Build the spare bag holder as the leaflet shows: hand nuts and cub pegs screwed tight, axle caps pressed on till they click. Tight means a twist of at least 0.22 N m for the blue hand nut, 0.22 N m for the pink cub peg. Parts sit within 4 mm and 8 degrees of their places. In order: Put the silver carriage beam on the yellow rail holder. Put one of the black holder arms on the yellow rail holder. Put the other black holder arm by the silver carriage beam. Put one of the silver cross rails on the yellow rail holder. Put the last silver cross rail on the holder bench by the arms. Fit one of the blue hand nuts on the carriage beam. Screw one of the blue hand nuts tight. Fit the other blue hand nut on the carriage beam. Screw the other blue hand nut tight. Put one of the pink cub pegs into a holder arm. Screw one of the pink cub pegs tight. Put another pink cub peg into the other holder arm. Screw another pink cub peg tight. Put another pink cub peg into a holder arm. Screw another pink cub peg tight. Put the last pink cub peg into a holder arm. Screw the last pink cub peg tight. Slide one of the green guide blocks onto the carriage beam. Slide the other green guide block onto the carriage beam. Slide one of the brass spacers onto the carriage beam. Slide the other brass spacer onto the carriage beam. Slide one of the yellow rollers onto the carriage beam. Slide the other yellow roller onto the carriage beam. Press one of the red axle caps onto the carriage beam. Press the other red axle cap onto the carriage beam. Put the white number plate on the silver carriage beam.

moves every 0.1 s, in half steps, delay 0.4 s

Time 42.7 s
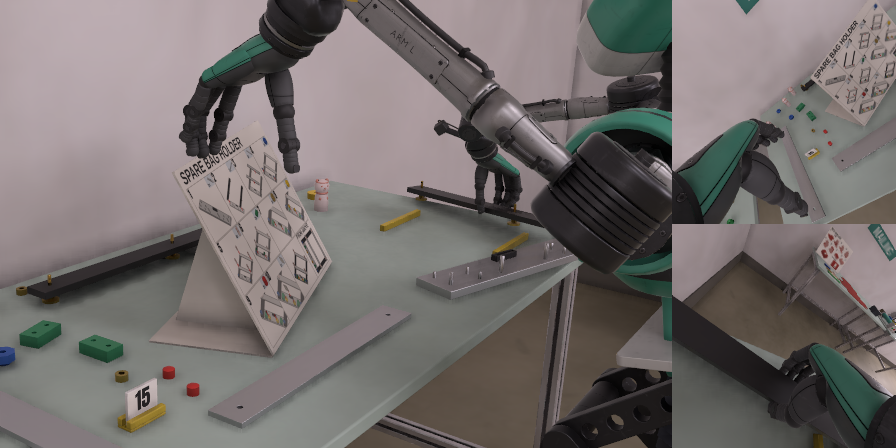C517 R590628720500600497576502565040t516518625i521573626m504573625r488573622l472568609e643559661 L477549485499600500580500440096t515510624i521397625m504396625r488396622l473400604e557546433

hold
hold
R500490500
R500482500
R501478498
R501482498
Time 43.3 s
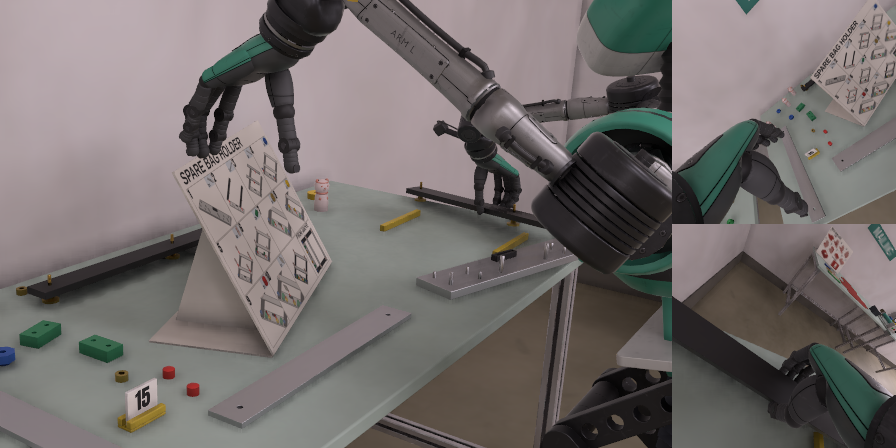C517 R590628720500600497576502565040t516518625i521573626m504573625r488573622l472568609e643559661 L477549485499600500580500440096t515510624i521397625m504396625r488396622l473400604e557546433

R501486498
R502490501
R502494501498500499500e498492499
Rt499519496m501493497
hold
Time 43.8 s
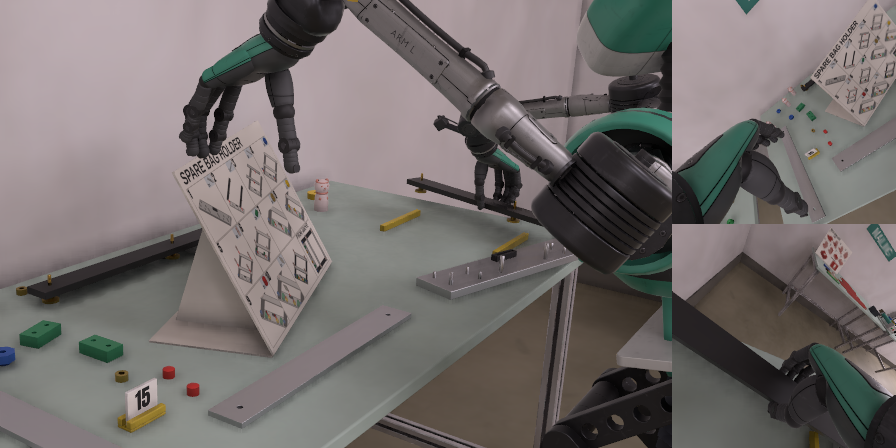C517 R590625720499600498576502565040t516518625i521573626m504573625r488573622l472568609e643559661 L477549485499600500580500440096t515510624i521397625m504396625r488396622l473400604e557546433

hold
R501494496500498500500t500521496i500489498
hold
R501496496t500521495r500498499
R501498498498498499500m500492498
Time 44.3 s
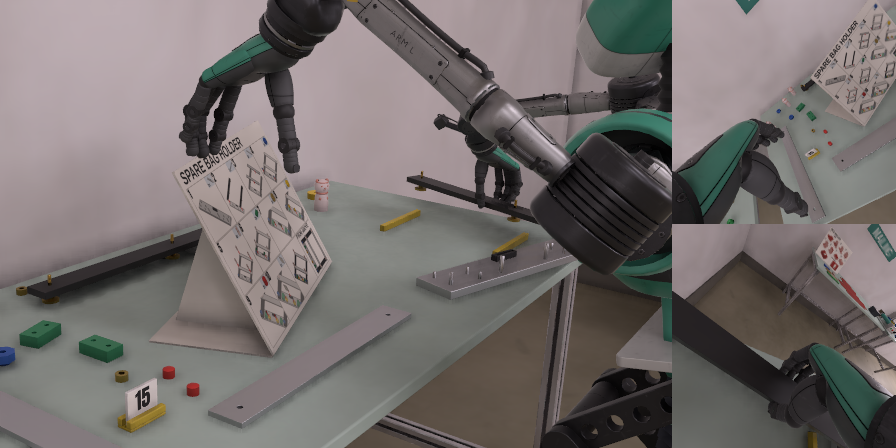C517 R590624720500600497576502565040t515518625i521573626m505573625r488573622l472568609e643558661 L477549485499600500580500440096t515510624i521397625m504396625r488396622l473400604e557546433

R501500498
R501502498t500520496
R501504498
R502504501
R500502500
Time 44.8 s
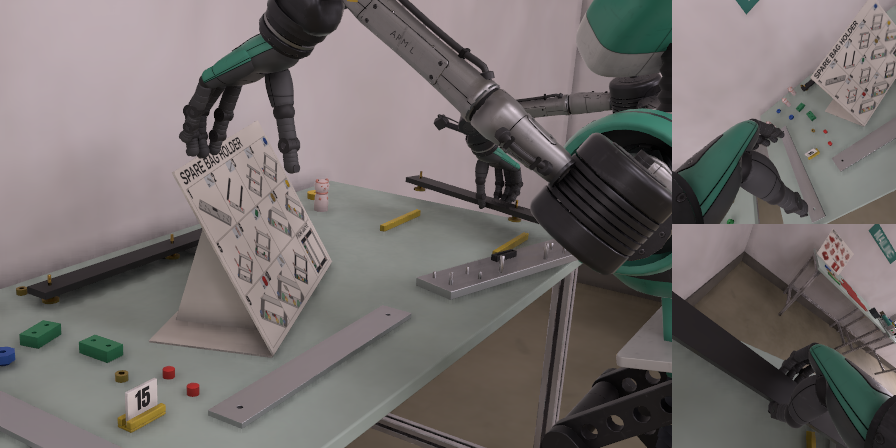C517 R590624719500600496575503566040t515518625i521573626m505573625r488573621l472568609e643557661 L477549485499600500580500440096t515510624i521397625m504396625r488396622l473400604e557546433

R501502498
R501502498
R501502498
R500500500
hold
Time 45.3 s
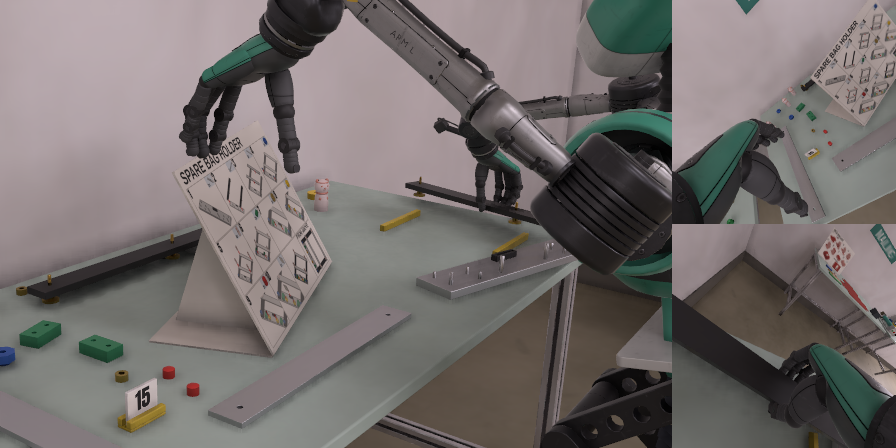C517 R590626719500600496575503566040t515518625i521573626m505573625r488573621l472568609e643558661 L477549485499600500580500440096t515510624i521397625m504396625r488396622l473400604e557546433

Rt501519496r500499500
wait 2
R501492498
R501486498
R500482500
R500482500
R500486500
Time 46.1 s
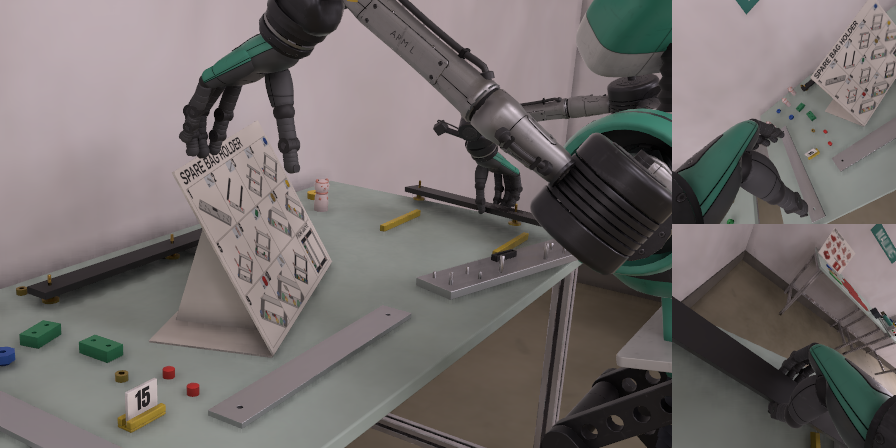C517 R590627719500600496575503566040t515518625i521573626m505573625r488573621l472568609e643559661 L477549485499600500580500440096t515510624i521397625m504396625r488396622l473400604e557546433

R501490498
hold
hold
R502496501
hold
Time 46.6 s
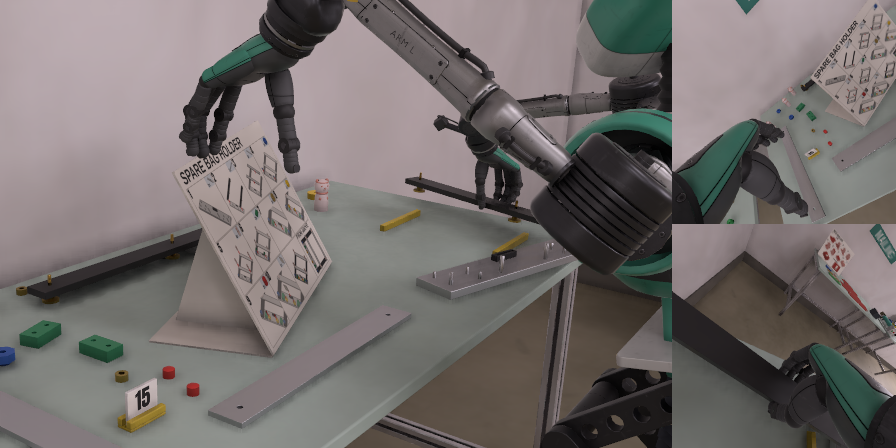C517 R590625719500600496575503566040t515518625i521573626m505573625r488574621l472568609e643558661 L477549485499600500580500440096t515510624i521397625m504396625r488396622l473400604e557546433

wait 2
R501496498501502498500
R499496498501504496500
R499496498501504496500
R501498498499504498500
R501500498
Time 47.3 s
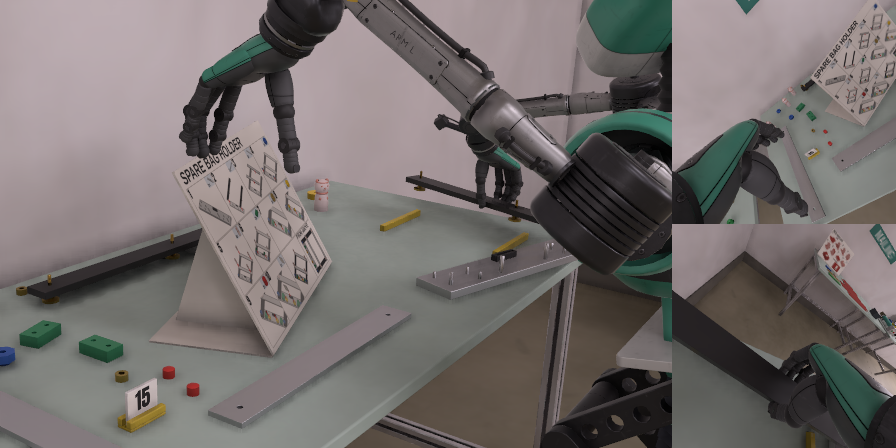C517 R591624720500600496575503566040t515518625i521573626m505573625r488574621l472568609e644558661 L477549485499600500580500440096t515510624i521397625m504396625r488396622l473400604e557546433

R501502498
R501502498
R500504500
R500504500
R500504500
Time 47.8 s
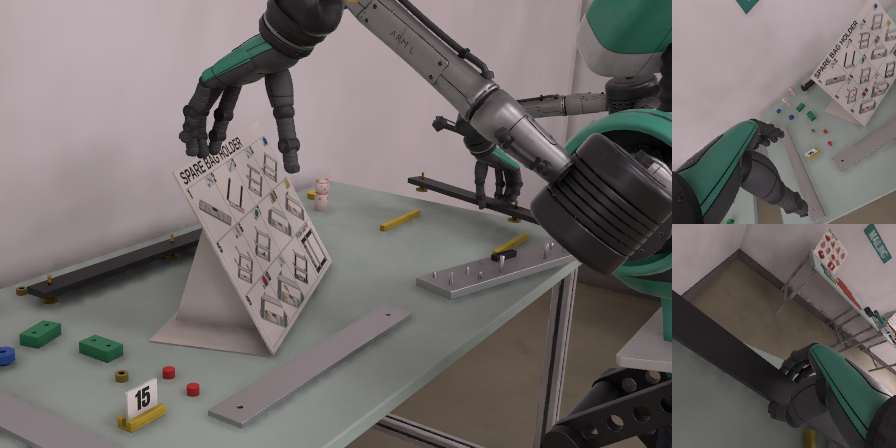C517 R591625719502600496577501564040t516518625i521573626m505573625r488574621l472568609e642558661 L477549485499600500580500440096t515510624i521397625m504396625r488396622l473400604e557546433

R501504498
R501502498
hold
hold
R500496500
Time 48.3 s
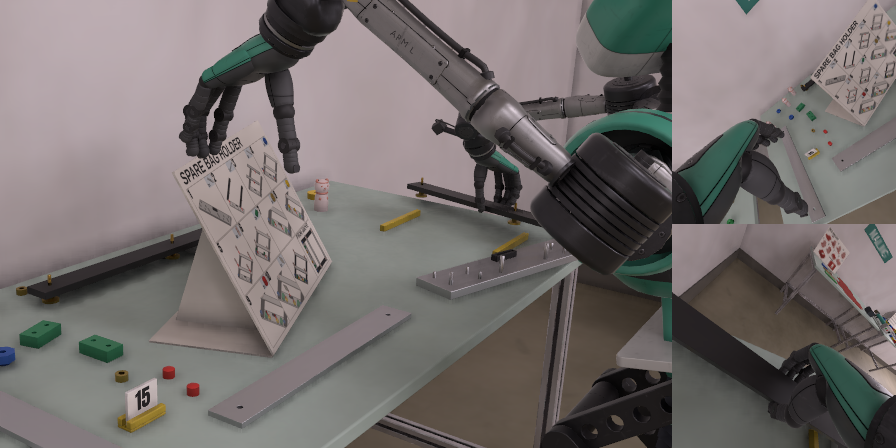C517 R590627719502600496577501564040t516518625i521573626m505573625r488574621l472568609e641559661 L477549485499600500580500440096t515510624i521397625m504396625r488396622l473400604e557546433

R499496502
R498496499
R497496497
R499498496
R501498496
R505496497
R506496500
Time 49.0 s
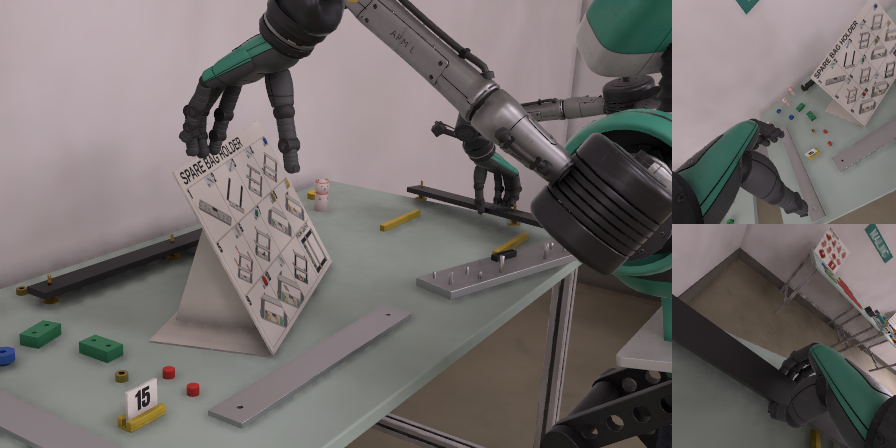C517 R590628719502600496577501564040t516518625i521573626m505573625r488574621l472568609e641559661 L477549485499600500580500440096t515510624i521397625m504396625r488396622l473400604e557546433

R506496502
R503496503
R501496504
hold
R496498499
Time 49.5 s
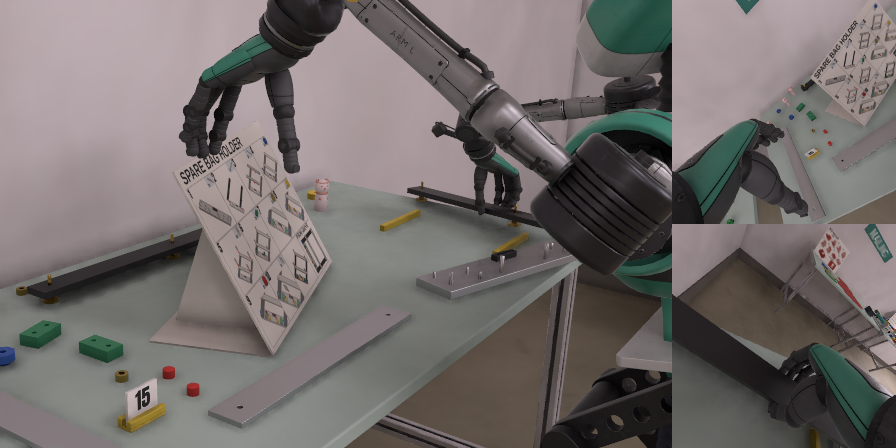C517 R591628719502600496577501564040t516518625i521573626m505573625r488573621l472568609e641559661 L477549485499600500580500440096t515510624i521397625m504396625r488396622l473400604e557546433

R496496499502500501500
R497496497
R501496496
hold
hold
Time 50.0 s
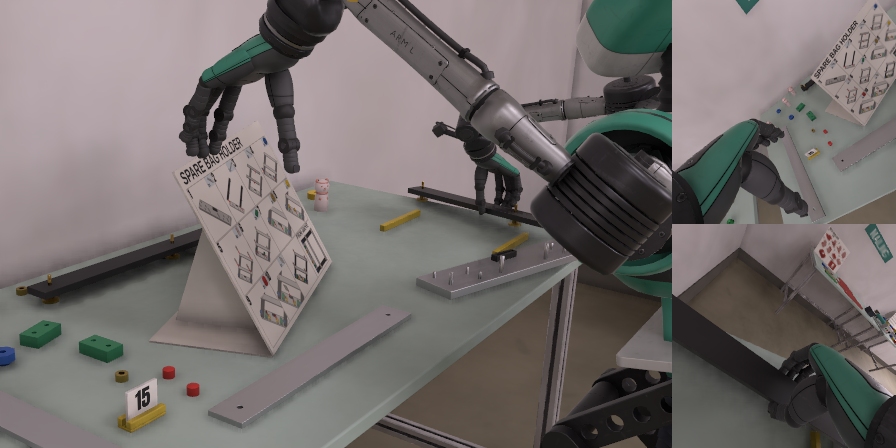C517 R591628720502600495577501564040t516518625i521573626m505573625r488573621l472568609e641559661 L477549485499600500580500440096t515510624i521397625m504396625r488396622l473400604e557546433

hold
R500490500
R500484500
R500480500
R501482498
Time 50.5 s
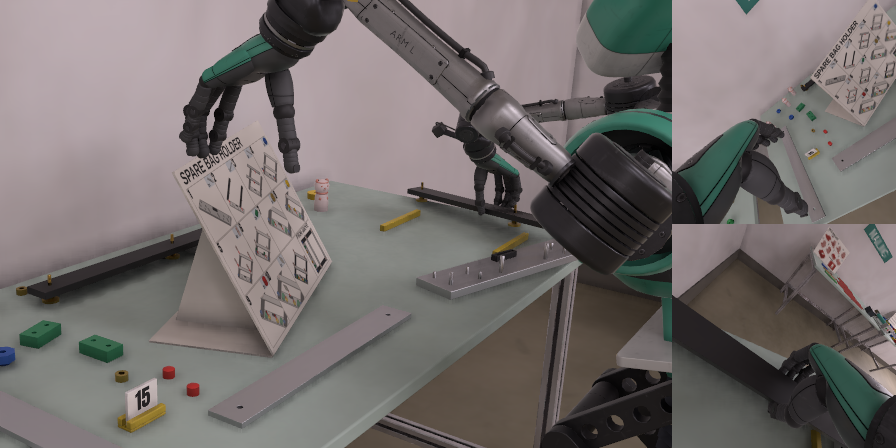C517 R591628719502600496577501564040t516518625i521573626m505573625r488573621l472568609e641559661 L477549485499600500580500440096t515510624i521397625m504396625r488396622l473400604e557546433

R501486498
R501490498
R500492500
hold
hold
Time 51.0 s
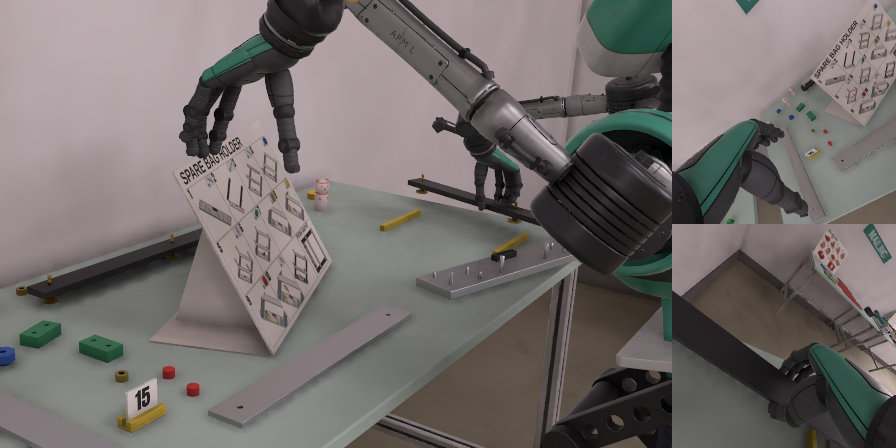C517 R591625719502600496577501564040t516518625i521573626m505573625r488573621l472568609e642559661 L477549485499600500580500440096t515510624i521397625m504396625r488396622l473400604e557546433

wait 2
R498494499499498498500
R498496499
R498498499
R501502498501500498500
R501502498e496496499
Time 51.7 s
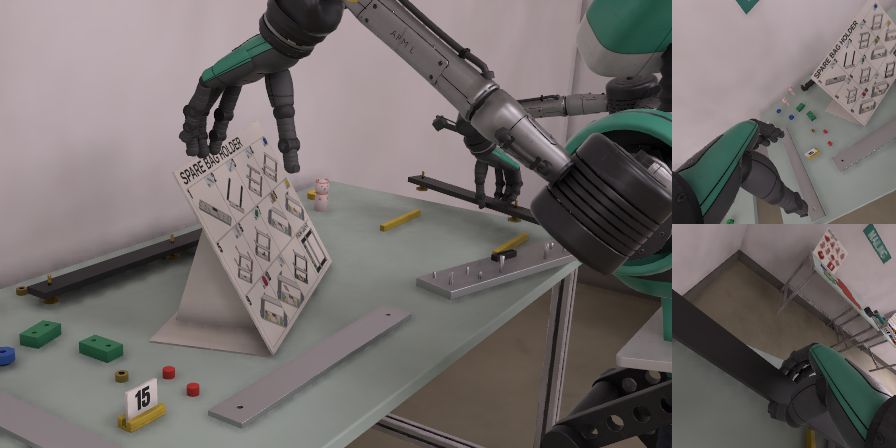C517 R591624719502600496577501564040t516518625i521573626m505573625r488573621l472568609e642558661 L477549485499600500580500440096t515510624i521397625m504396625r488396622l473400604e557546433

R501502498e496496499
R500502500e498500499
R500504500e498500499
R500504500
R500502500
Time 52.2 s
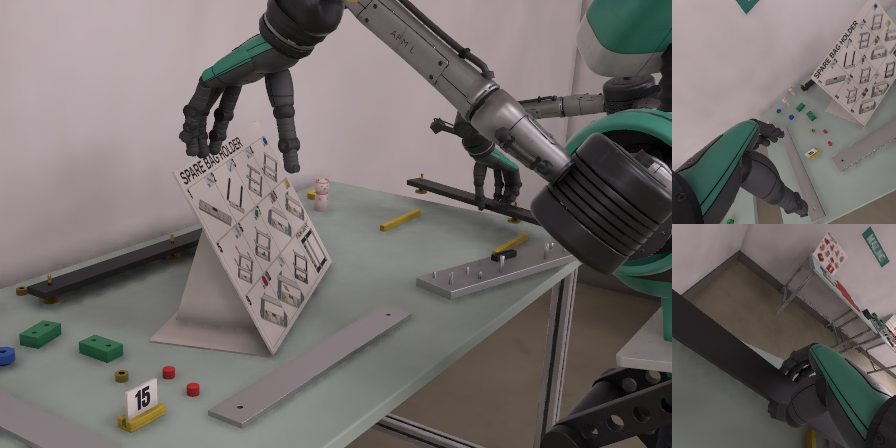C517 R590625719504600496576499565040t516518625i521573626m505573625r488573621l472568609e640558661 L477549485499600500580500440096t515510624i521397625m504396625r488396622l473400604e557546433

R501502498
hold
hold
hold
R500492500
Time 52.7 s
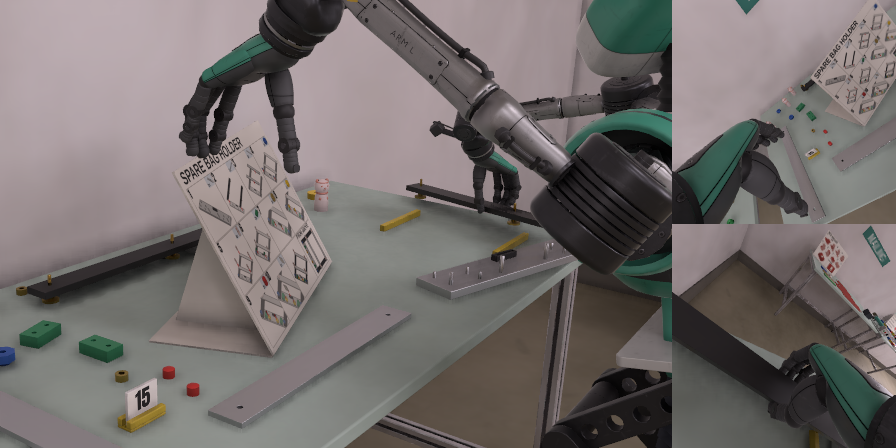C517 R590627719504600496576499565040t516518625i521573626m505573625r488573621l472568609e640559661 L477549485499600500580500440096t515510624i521397625m504396625r488396622l473400604e557546433

R500486500
R500482500t501519496i498489497
R502482499
R501486498
R500490500t501521495i500488497m500492497
hold
R500494500t501523495i500487497
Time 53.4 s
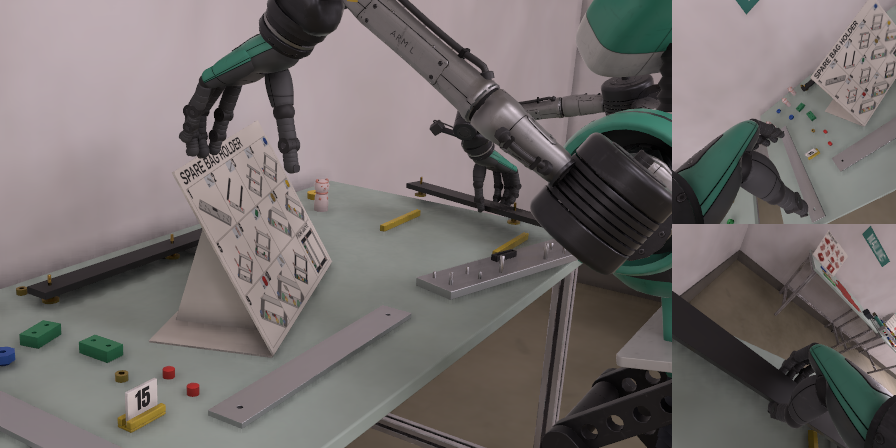C517 R590626719504600496576499565040t516518625i520573626m505573625r488573621l472568609e640558661 L477549485499600500580500440096t515510624i521397625m504396625r488396622l473400604e557546433

Rm500492497
Rt501524494
R501496498
hold
hold
R501496496500498500500
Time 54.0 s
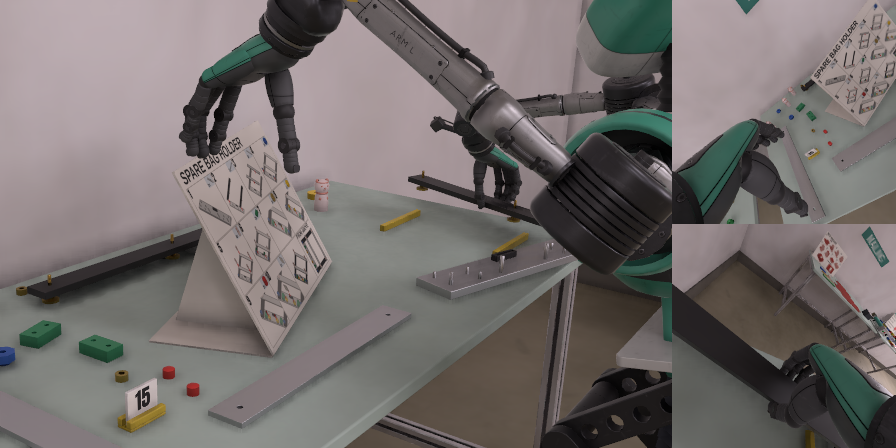C517 R590624719504600496576499565039t516518624i520573625m504572625r488573621l472568609e640558661 L477549485499600500580500440096t515510624i521397625m504396625r488396622l473400604e557546433

R502494494498496499500
R501496496
R501498496499498498500
R501502498
R501502498
R500502500t500524495i500486497m501491497
R501502498
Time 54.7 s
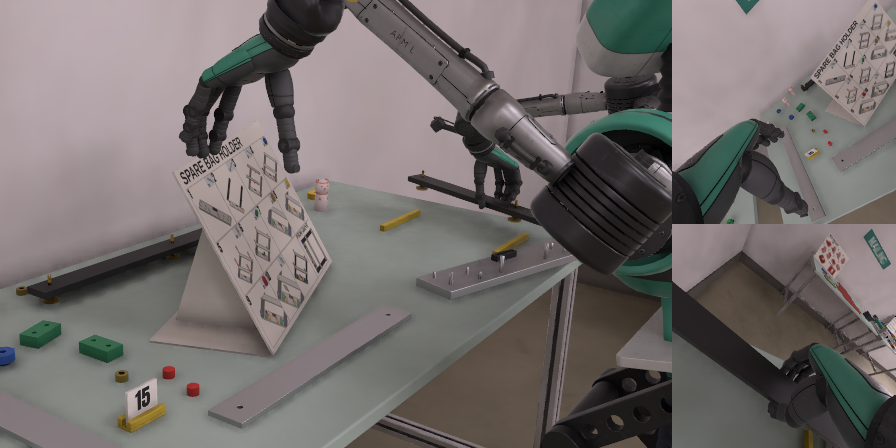C517 R590624719504600495575500566039t516518624i520573625m504573625r488573621l472568609e641558661 L477549485499600500580500440096t515510624i521397625m504396625r488396622l473400604e557546433

R501504498
R501504498t499522495i500487497
R500504500
R500502500
Rt500521495m500492497
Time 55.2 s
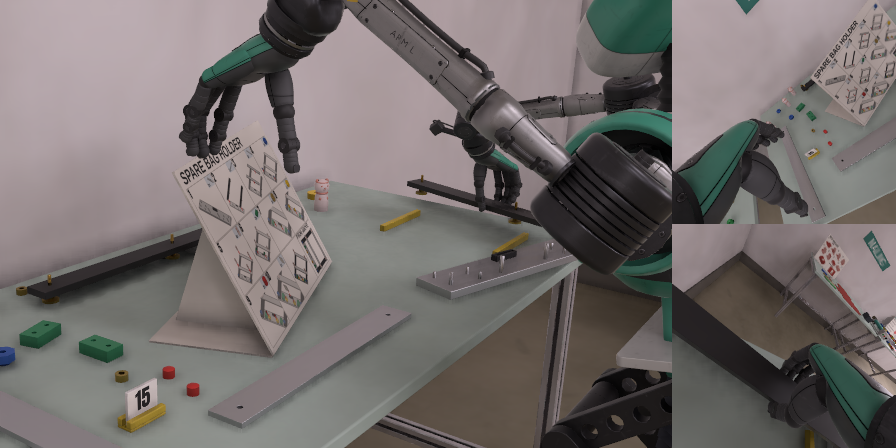C517 R590626719505600495575499566039t516518625i520573625m504573625r488573621l472568609e641558661 L477549485499600500580500440096t515510624i521397625m504396625r488396622l473400604e557546433

hold
hold
R498496499t500522495
Rt500524494
R498498499
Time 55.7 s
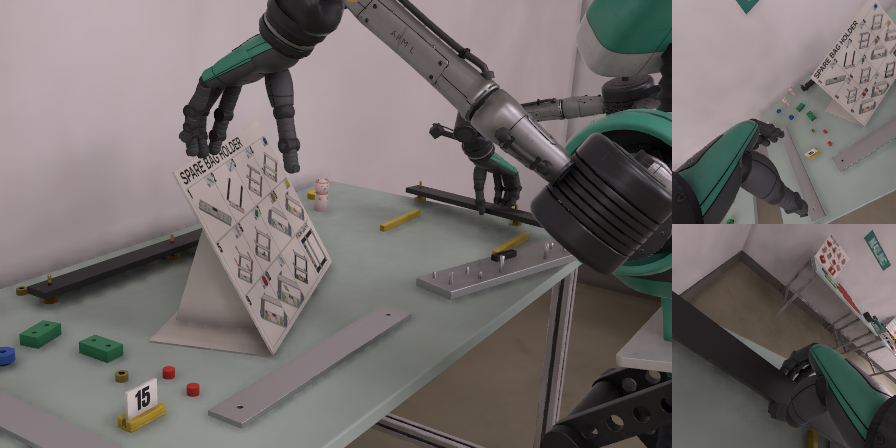C517 R590627719505600495575499566040t515518625i521572625m504573625r488573621l472568609e640559661 L477549485499600500580500440096t515510624i521397625m504396625r488396622l473400604e557546433

R499498498
R499496496
R502496494
R505496497
hold
R505496504
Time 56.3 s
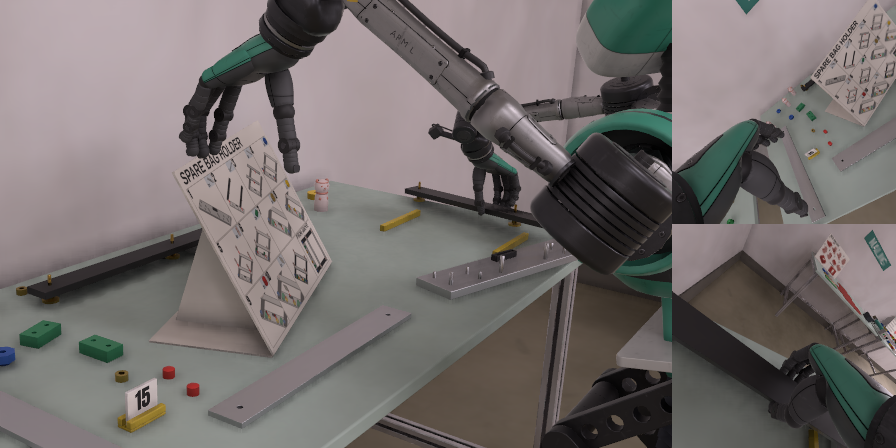C517 R590628718505600495575499566039t515518624i521573625m504573625r488573621l472568609e640559661 L477549485499600500580500440096t515510624i521397625m504396625r488396622l473400604e557546433

hold
R503496505
R499496502
R496498501
R494498498
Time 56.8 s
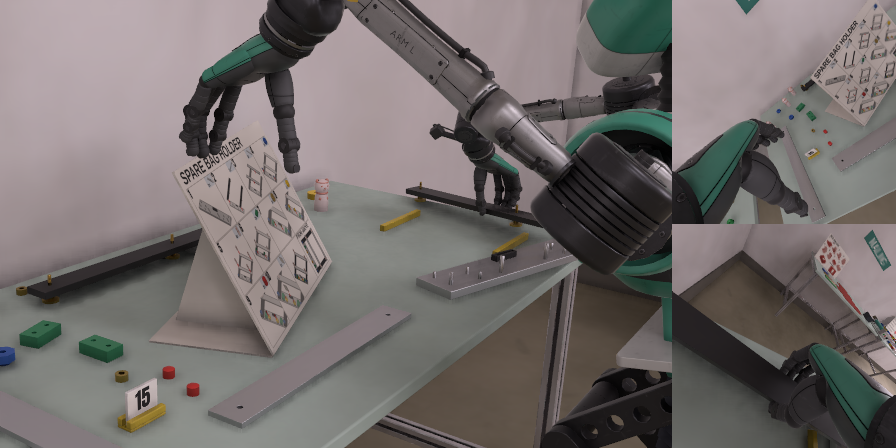C517 R591628719505600495575499566039t515518624i521573625m504573625r488573621l472568609e641559661 L477549485499600500580500440096t515510624i521397625m504396625r488396622l473400604e557546433

R497496497
R501496496
hold
hold
hold
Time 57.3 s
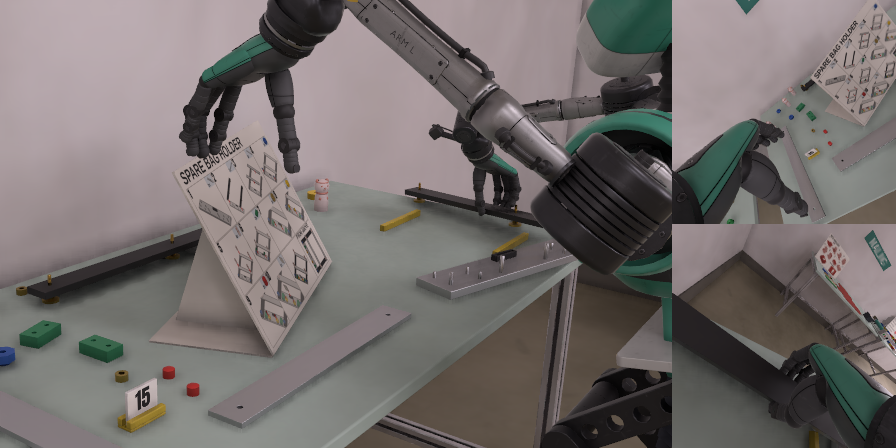C517 R590628719506600495575499566039t515518624i521573625m504573625r488574621l472568609e640559661 L477549485499600500580500440096t515510624i521397625m504396625r488396622l473400604e557546433

R501488498
R501482498
R500480500
R500482500
R500486500
R501490498t502524494
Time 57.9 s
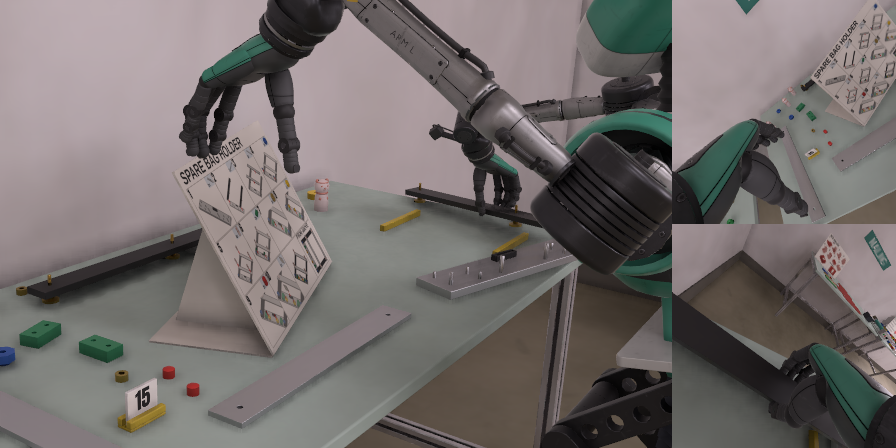C517 R590628718506600495575499566039t515518624i521573625m504573625r488574621l472568609e640559661 L477549485499600500580500440096t515510624i521397625m504396625r488396622l473400604e557546433

hold
hold
hold
R502494501500502500500
R503492503498504499500
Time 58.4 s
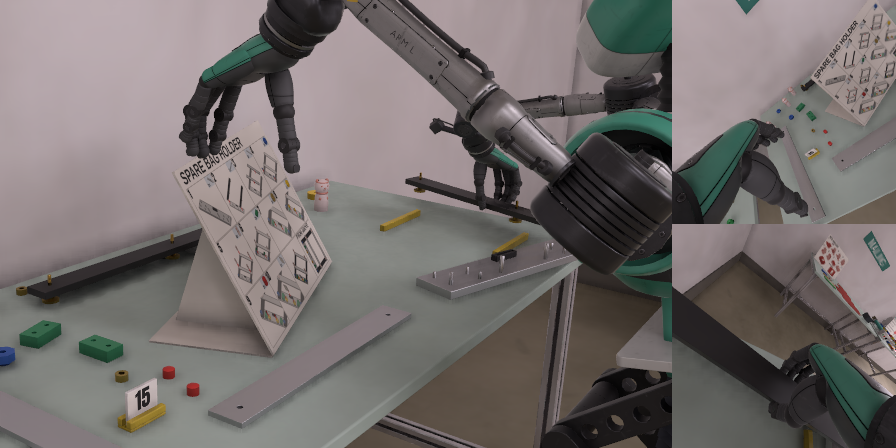C517 R590625718505600495575499567039t515518624i521573625m504573625r488574622l472568609e641558661 L477549485499600500580500440096t515510624i521397625m504396625r488396622l473400604e557546433

R503494503498504499500
R504498501
R502500499500502500500
R502502499
R500502500
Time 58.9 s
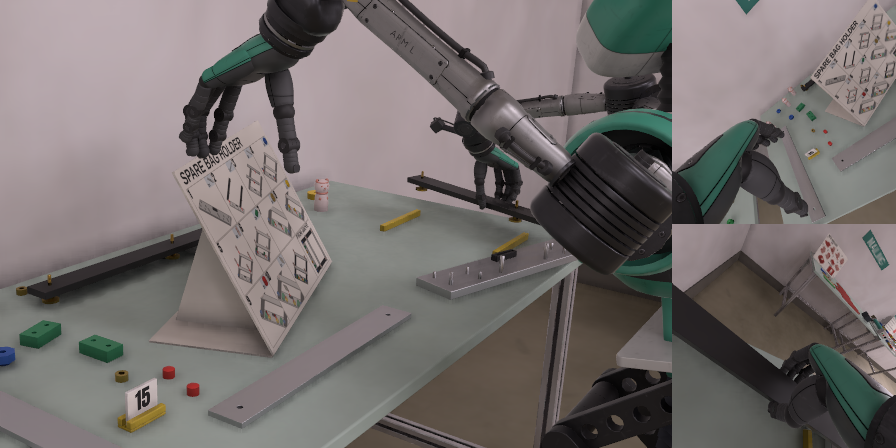C517 R591624719505600495576499565039t516518624i521573625m504573625r488574622l472568609e640558661 L477549485499600500580500440096t515510624i521397625m504396625r488396622l473400604e557546433

R500504500
R501504498t500523494i500486497r501498500
R501504498
R500502500
R500502500
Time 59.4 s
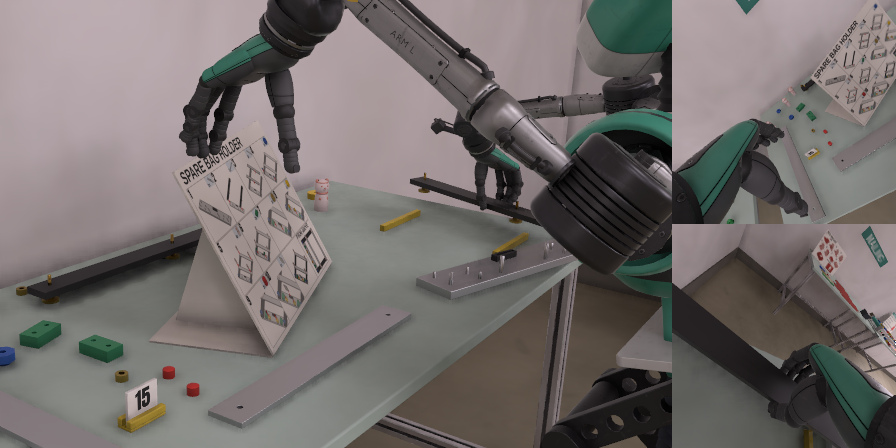C517 R591625719505600494577500564039t516518624i521573625m504573625r488574622l472568609e640559661 L477549485499600500580500440096t515510624i521397625m504396625r488396622l473400604e557546433

hold
hold
hold
R501490498
R501486498
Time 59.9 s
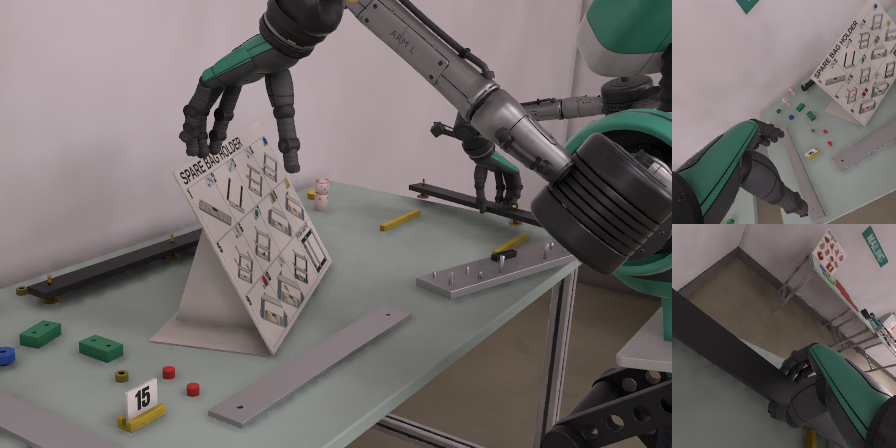C517 R591627719505600494577500564040t516518624i521573625m504573625r488573622l472568609e640559661 L477549485499600500580500440096t515510624i521397625m504396625r488396622l473400604e557546433

R500482500
R500484500
R500486500
R501490498
hold
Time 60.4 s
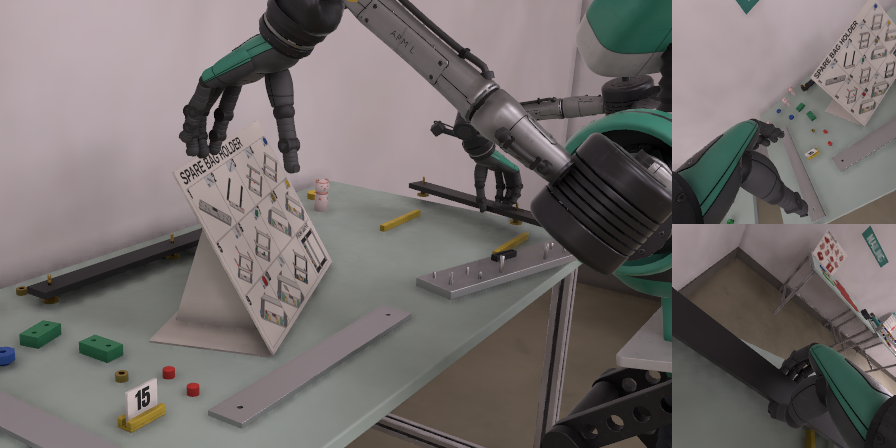C517 R591626719505600494577500564040t516518624i521573625m504573625r488573622l472568609e640559661 L477549485499600500580500440096t515510624i521397625m504396625r488396622l473400604e557546433

hold
hold
R498494499
R496494499498498499500
R495496496
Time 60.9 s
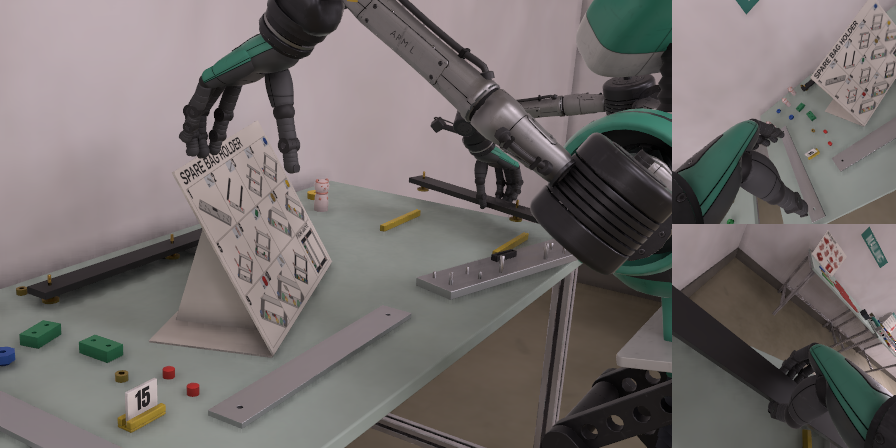C517 R591624719505600494577499564040t516518624i521573625m504573625r488573622l472568609e640558661 L477549485499600500580500440096t515510624i521397625m504396625r488396622l473400604e557546433

R497500497e492494500
R499502498501500498500
R500500500
R501502498
R500502500
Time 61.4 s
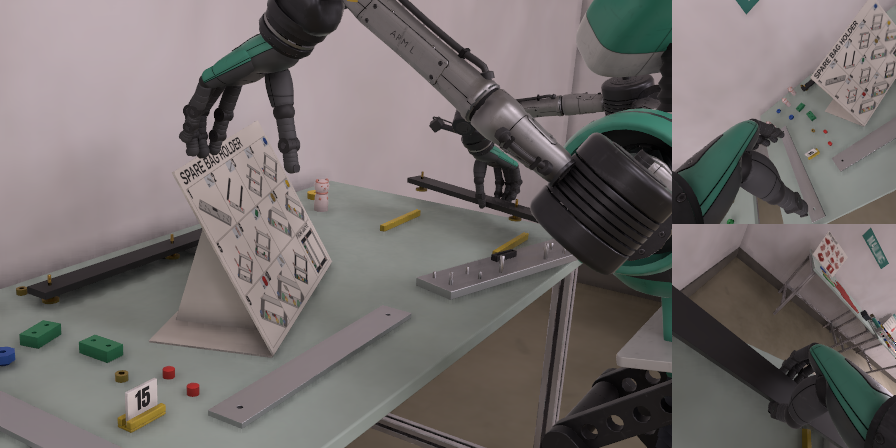C517 R590624719506600494576500565040t516518624i521573625m504573625r488573622l472568609e640558661 L477549485499600500580500440096t515510624i521397625m504396625r488396622l473400604e557546433

R500504500
R500504500
R501504498
R501502498
hold
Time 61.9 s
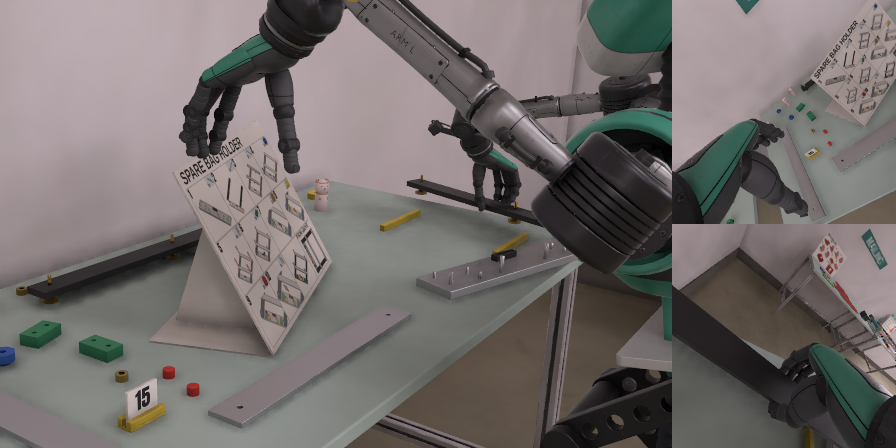C517 R590626719506600494576499565040t516518624i521573625m504573625r488573622l472568609e639558661 L477549485499600500580500440096t515510624i521397625m504396625r488396622l473400604e557546433

hold
hold
R500490500
R500486500
R500482500
R501484498
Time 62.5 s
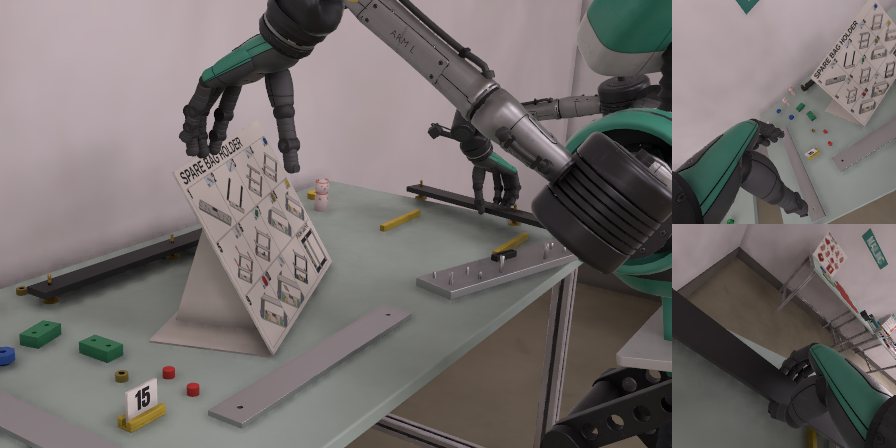C517 R590627719506600494576499565040t516518624i521573625m504573625r488573622l472568609e638559661 L477549485499600500580500440096t515510624i521397625m504396625r488396622l473400604e557546433

R501486498
R501490498
Rt501524495i499486497m500491498r499497499
hold
hold
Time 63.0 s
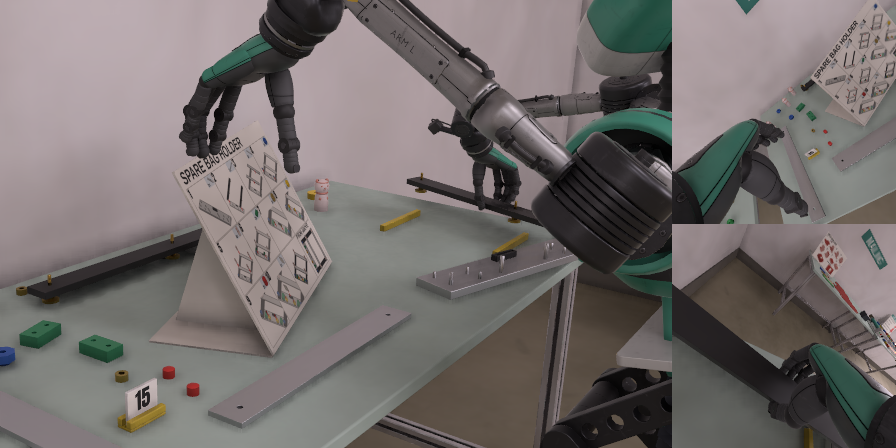C517 R590625719506600494576499565040t516518624i521573625m504573625r488573622l472568609e639558661 L477549485499600500580500440096t515510624i521397625m504396625r488396622l473400604e557546433

R502494499t501523495i500487497r500498500
R505494497
Rt500521496i500488498m500493498
R504498499
R502500501t500520496
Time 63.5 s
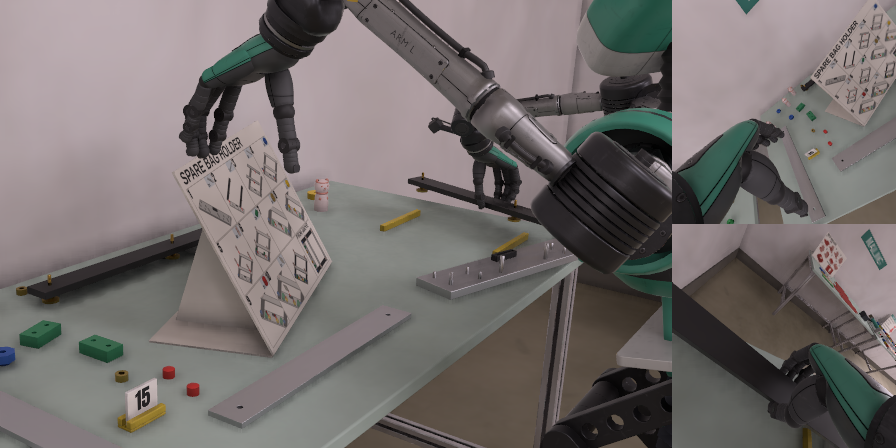C517 R590624719506600494576499565040t516518625i521572625m504572625r487573621l472568609e639558661 L477549485499600500580500440096t515510624i521397625m504396625r488396622l473400604e557546433

R501502498i499489498
R499502498t500519496
R501504498
R500504500t499518497i500490498
R500504500
